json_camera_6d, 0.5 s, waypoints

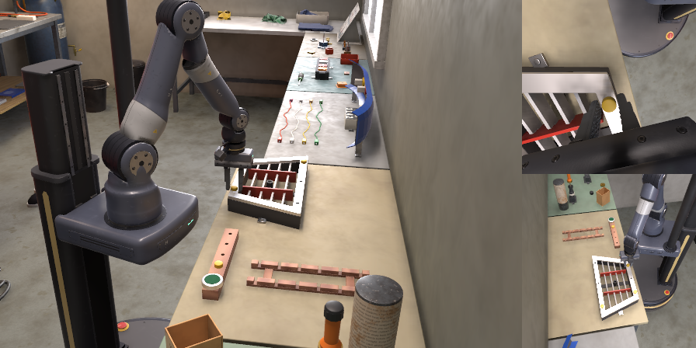R -83 37 1618, -2 90 43, -99 -8 13, 28. Camera 1579, 2 -90 -43
{"arm": {"position": [-0.083, 0.037, 1.618], "rotation": [-0.155, 0.425, -0.892, -0.988, -0.084, 0.131], "gripper": 0.028}}

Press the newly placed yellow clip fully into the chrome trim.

{"arm": {"position": [-0.081, 0.023, 1.613], "rotation": [-0.163, 0.425, -0.890, -0.986, -0.087, 0.140], "gripper": 0.028}}
